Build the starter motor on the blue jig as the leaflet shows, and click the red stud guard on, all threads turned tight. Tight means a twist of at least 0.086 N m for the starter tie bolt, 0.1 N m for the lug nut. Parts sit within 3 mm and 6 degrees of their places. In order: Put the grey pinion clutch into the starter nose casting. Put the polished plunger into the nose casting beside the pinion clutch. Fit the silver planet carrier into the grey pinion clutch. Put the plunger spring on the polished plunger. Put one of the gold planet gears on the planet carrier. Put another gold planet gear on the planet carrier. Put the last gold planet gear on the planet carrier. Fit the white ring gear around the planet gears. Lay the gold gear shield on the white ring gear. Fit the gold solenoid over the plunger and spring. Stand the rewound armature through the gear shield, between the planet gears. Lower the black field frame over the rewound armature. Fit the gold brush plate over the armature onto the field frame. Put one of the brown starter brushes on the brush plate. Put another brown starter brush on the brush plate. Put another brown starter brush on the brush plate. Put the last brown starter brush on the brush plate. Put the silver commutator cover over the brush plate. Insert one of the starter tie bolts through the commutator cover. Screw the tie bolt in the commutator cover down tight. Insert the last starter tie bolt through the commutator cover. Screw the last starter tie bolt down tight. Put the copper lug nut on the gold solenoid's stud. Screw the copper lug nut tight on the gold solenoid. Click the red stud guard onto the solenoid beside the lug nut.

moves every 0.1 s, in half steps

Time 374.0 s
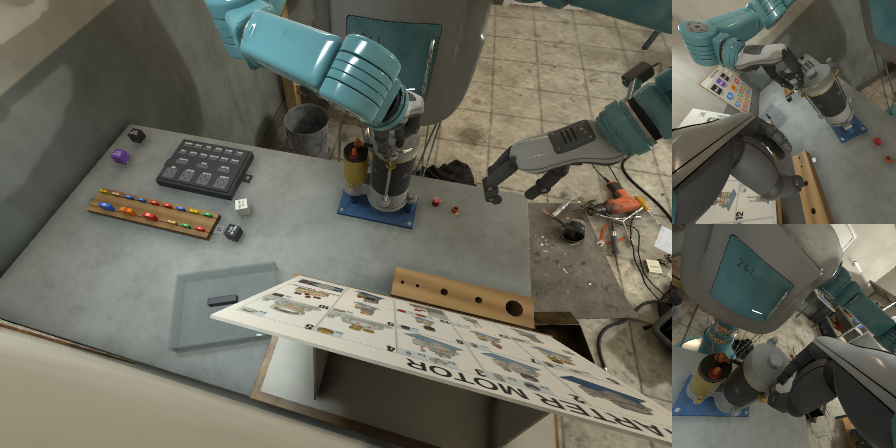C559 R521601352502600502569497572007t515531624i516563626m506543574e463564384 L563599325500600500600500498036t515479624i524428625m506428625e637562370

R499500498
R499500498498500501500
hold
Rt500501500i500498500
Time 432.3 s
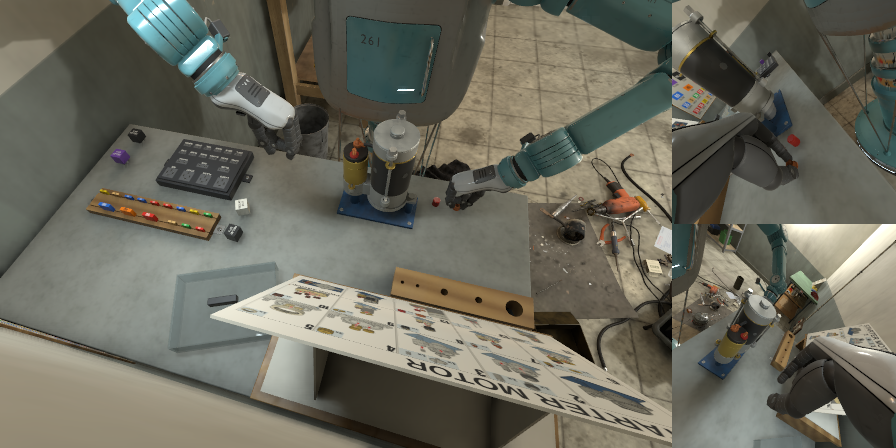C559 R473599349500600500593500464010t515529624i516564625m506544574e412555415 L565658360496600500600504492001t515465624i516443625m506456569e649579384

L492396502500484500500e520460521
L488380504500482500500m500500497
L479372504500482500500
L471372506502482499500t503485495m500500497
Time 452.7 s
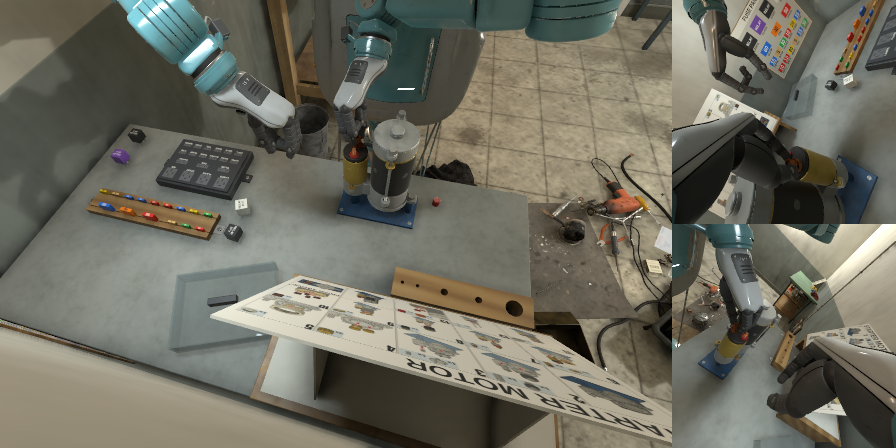C559 R473599350500600500593500464010t515529624i516564625m506544574e412555415 L507614372515597480564506576000t516463624i516440624m506457568e568547358

L501500497519616479500m500500497
L501500497517612480500
L499500498516598483500t500489496i501508497m500500498
L497498499511560490500t500496499i501503499m500500501
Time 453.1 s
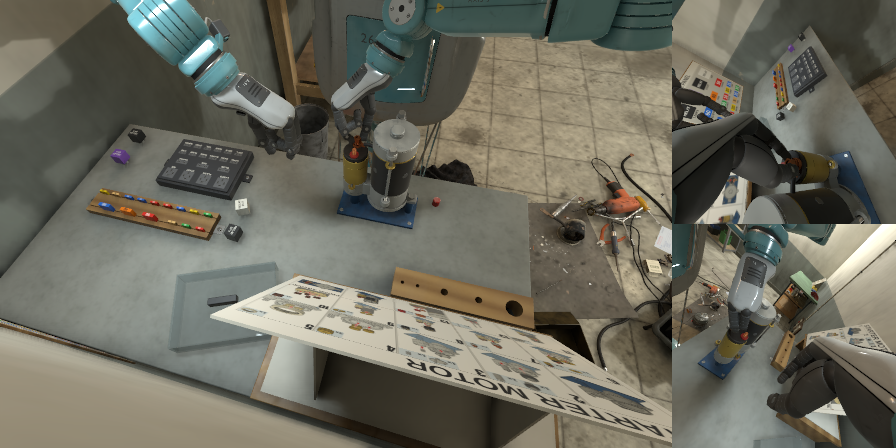C559 R473599349500600500593500464010t515529624i516564625m506544574e412555415 L507614372514597481598488515000t516463624i516440624m506457565e588548355

L500500500504516498500t500501500i500499500
L500500500495462507500t500501500e484522495
L501500502488418515500t500501499i500498500
L498500501482390522500
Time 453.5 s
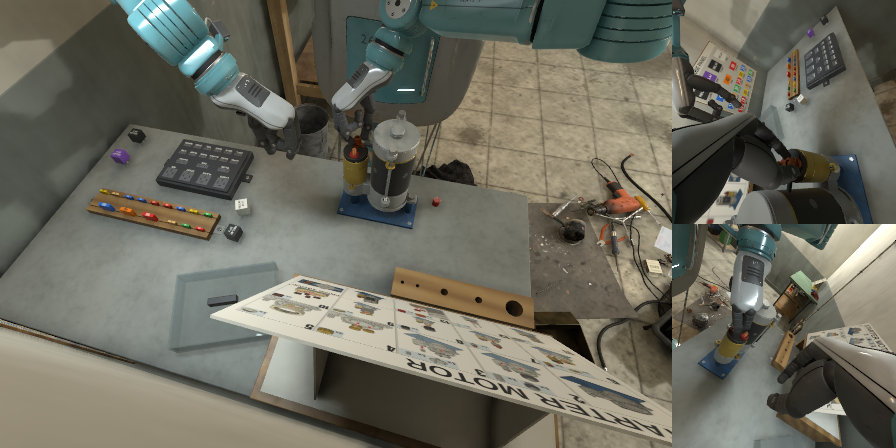C559 R473599349500600500593500464010t515529624i516564625m506544574e412556415 L507614372514597481588496547003t516465624i516438624m506457567e586551355

L496498502480382523500t499498500i499496501m500500508e382490519
L496500502480386522500t499499500i499498501e374488530
L498498501480396519500t500493498i500505499m500499504
L500500500487432513500t501487496i502512497m500500497
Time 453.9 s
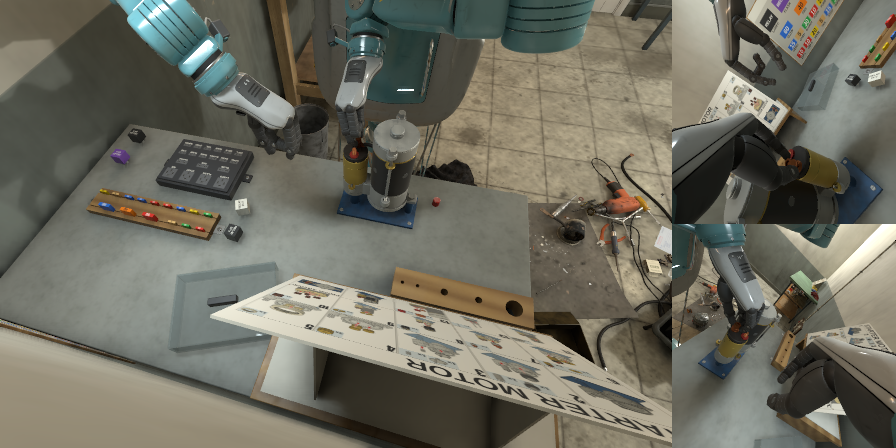C559 R473599349500600500593500464010t515529624i516564625m506544574e412556415 L506614372514597480530515594001t515464624i516438625m507457573e563551359

L499498498494470505500t501486495i502513496m500500497
L501500497t501486495i501511496m500500497
Lt502486495m500500497
Lm500500497
L500500500499502498500m500500497
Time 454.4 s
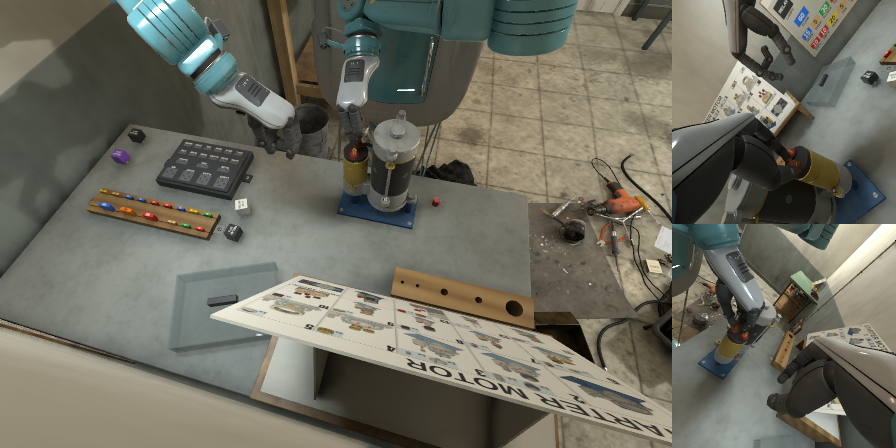C559 R473599349500600500593500464010t515529624i516564625m506544574e412556415 L506614372515597480524516596000t515463624i516440624m507457569e559552360

L500500500501506497500m500500497e506510495
L501500497504526496500e522490495
L501500497510560488500m500500497e558468486
L501500497514590484500e591466481
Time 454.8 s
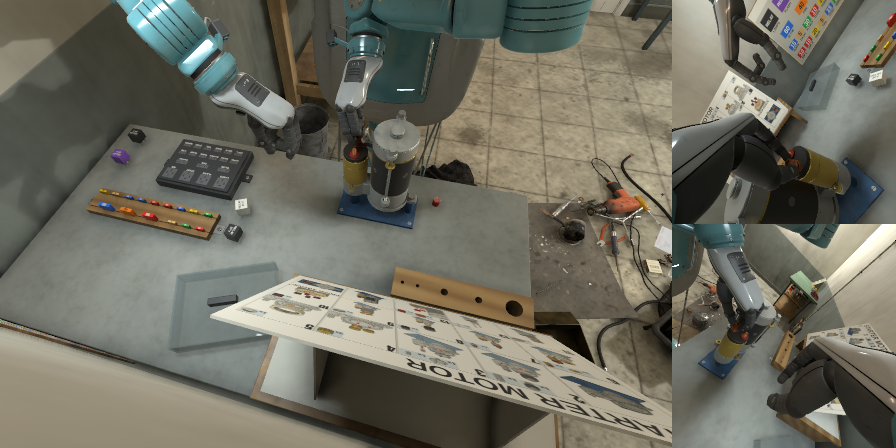C559 R473599349500600500593500464010t515529624i516564625m506544574e412555415 L506614372515597480536514592000t515463624i516440624m507457565e564550359

L501502497519610479500
L501500497519616479500m500499499e617494483
L501500497517610480500
L499500498514594484500t500490497i501507498
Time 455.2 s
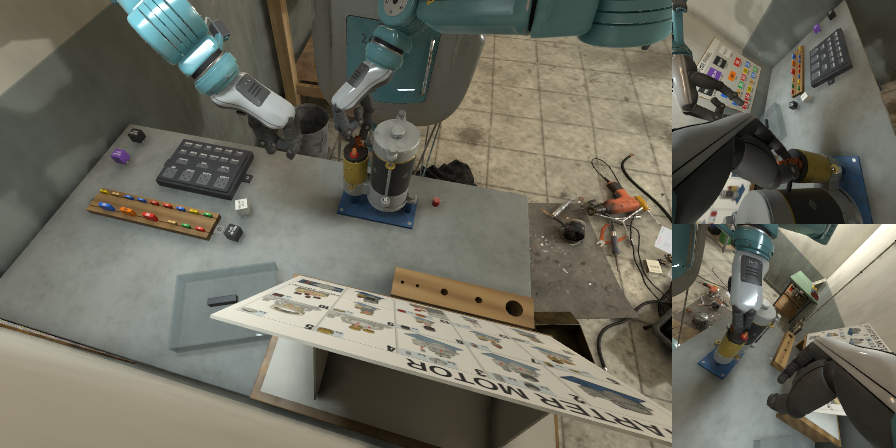C559 R473599349500600500593500464010t515529624i516564625m506544574e412555415 L507614372514597480590495542000t517463624i516440624m507456563e586547355

L497500499511556490500t499497499i500502499
L500500500504510498500t499500500i500499500m500501501
L500500500493456508500t499501500i500498500e479522495
L498500501486414516500i500499500
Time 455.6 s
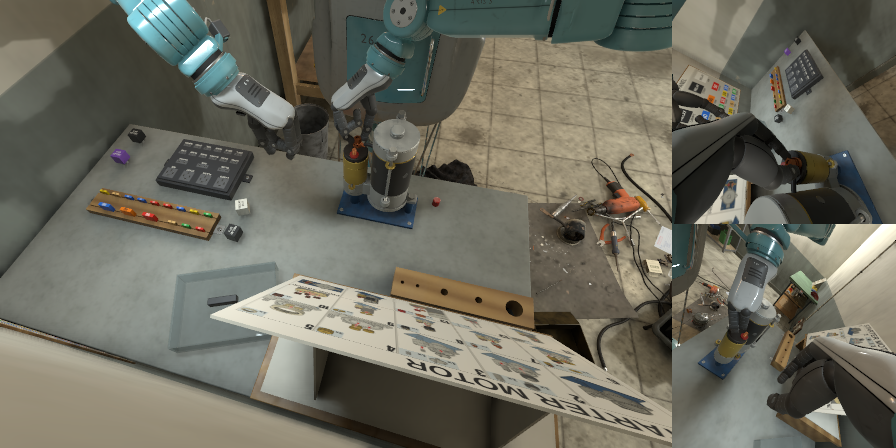C559 R473599349500600500593500464010t515529624i516564625m506544574e412555415 L507614372515597481597490523002t517465624i516439624m507456564e588549355

L498500501482390522500
L498500501480382523500t499498500i499497501m499500510e384492518
L497500504480386523500t500492498i500503500m499500508e375488532
L498500501481398521500t501486496i501509498m500499503e395520526
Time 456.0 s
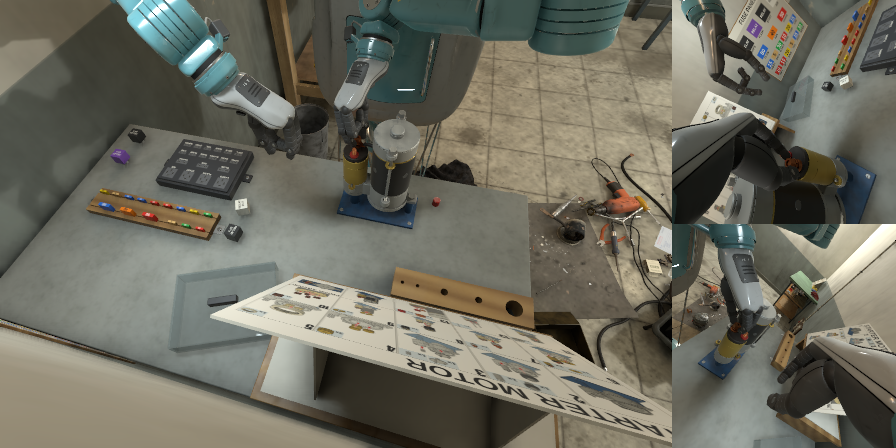C559 R473599349500600500593500464010t515529624i516564625m506544574e412555415 L507614372514597481551509585003t515465624i515437625m506457571e567550358

L500498500488438511500t502485494i502512496m500500497e439538513
L499500498498486501500t502485495i502511497m500500497
L501500497507540492500m500500497
L501500497512580485500m500500497
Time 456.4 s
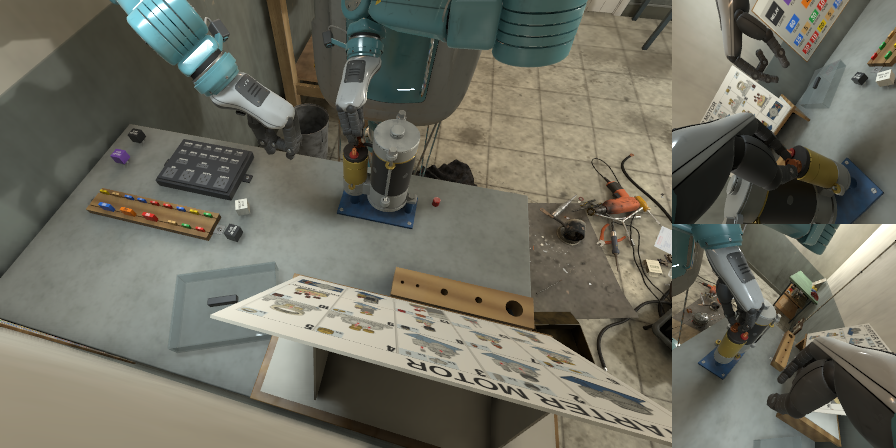C559 R473599349500600500593500464010t515529624i516564625m506544574e412555415 L506614372515597480531514594000t514463624i516440624m506457568e563554358

L501500497516606478500m500500497
L501500497518616478500i501511496m500500497
L499500498519614479500
L499500498518606482500t501487496i501509497m500499499e583496496
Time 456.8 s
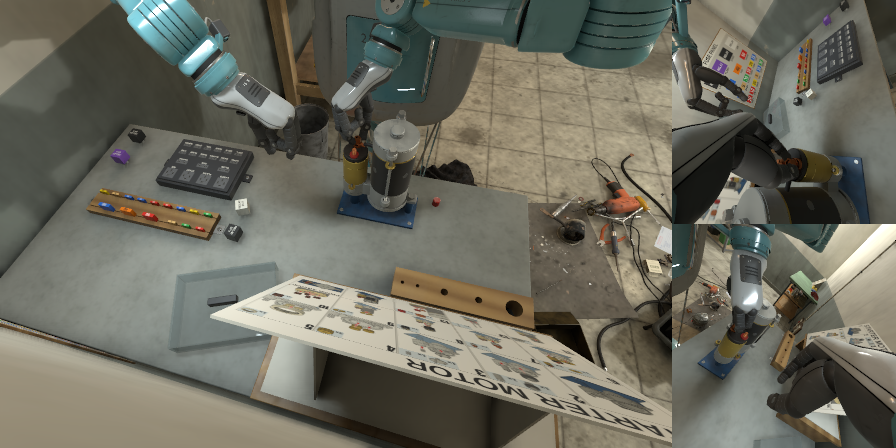C559 R473599349500600500593500464010t515529624i516564625m506544574e412555415 L507614372515597481591494541000t516463624i516440624m506457564e585553354

L499500498512572489500t500494498i501503499
L500498500505528497500t499500500i500499501m500500501
L498500501496472504500t499501499i500498500e487516496
L498502501488424513500i500498500
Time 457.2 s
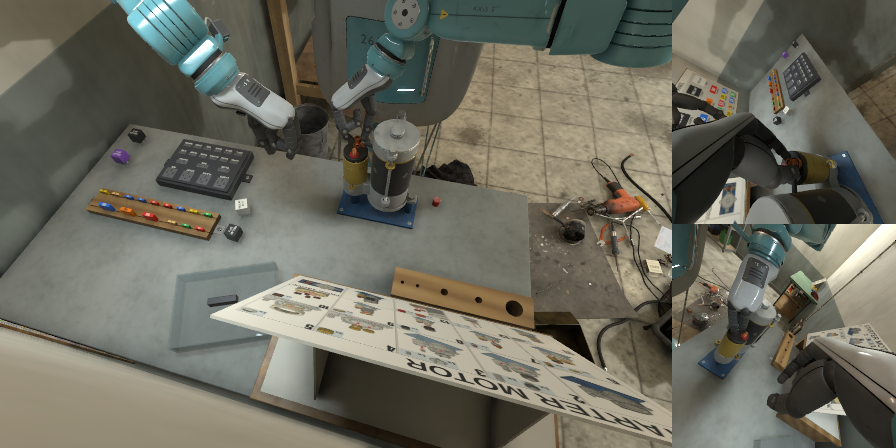C559 R473599349500600500593500464010t515529624i516564625m506544574e412556415 L507614372514597481598489519002t516465624i516439625m506456565e589553354

L498502501483394520500t500501500
L498498501480384523500t500502501i499498501m500501506
L497498504480384523500i500501501m500500510e376484529
L498498501480390522500i500502501e382476537
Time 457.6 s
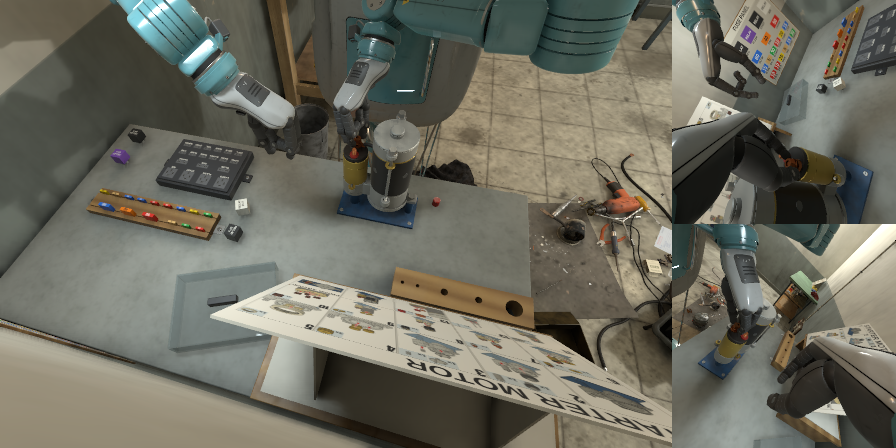C559 R473599349500600500593500464010t515529624i516564625m506544574e412556415 L507615372514597482557507582005t515467625i515436625m507457570e570554356

L500498500485426514500i500505500
L500502500493472504500i500506500
L501500497504524494500t500498499i500502499e518474500
L502500499511568486500t501492498i501507498m500500499
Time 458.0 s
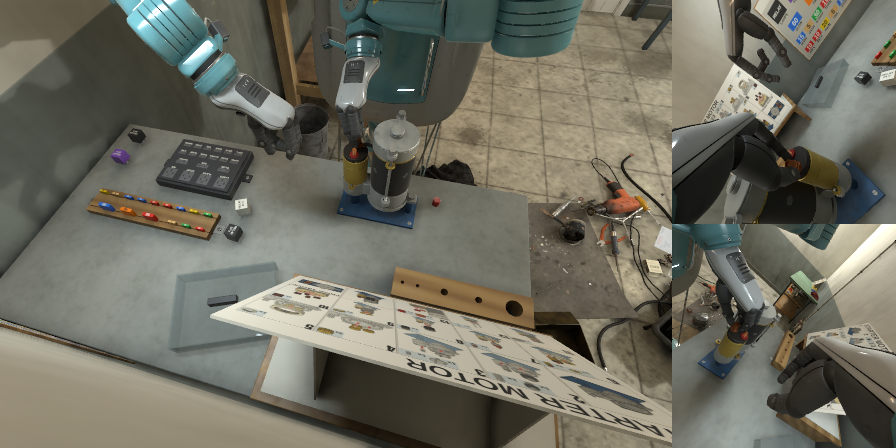C559 R473599349500600500593500464010t515529624i516564625m506544574e412555415 L506614372515597480534514593003t515467625i516441626m507456575e561551360

L503500501515598481500t501486496i502511496m500500497
L503500501519614479500t501484494i503515494
L502500499519614479500t501486495m500500497
L502500499517606480500t501486495i503516494m500500497
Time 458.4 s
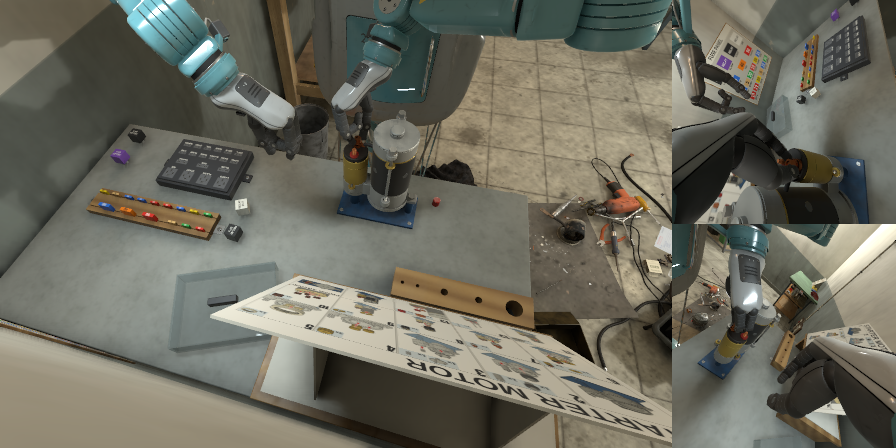C559 R473599349500600500593500464010t515529624i516564625m506544574e412555415 L507615372514597480589496545000t516464624i516442625m507456572e583549355

L500498500513582487500t500492498i501508498m500500499
L500498500508542494500t500499500i499500500m500500501e523496502
L500500500501492502500t500501500i499499500m500500502e501508497
L500500500491440509500i500498500e468522494
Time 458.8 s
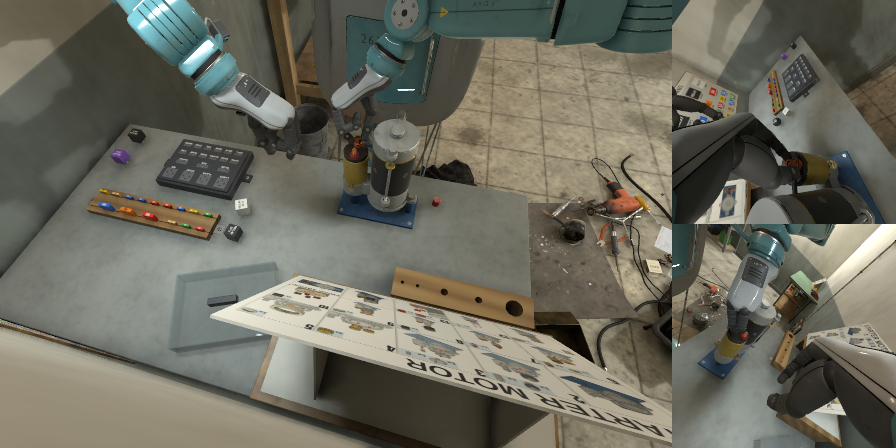C559 R473599349500600500593500464010t515529624i516564625m506544574e412555415 L507614372513597481599489511002t516466625i516440625m507456571e590549355

L501500502486404516500t500501500i500498500
L498500501482386522500t500502500i500498500
L498500501480384523500t499496500i499500500m500500502e381492522
L498500501480388523500t499495500e377486536
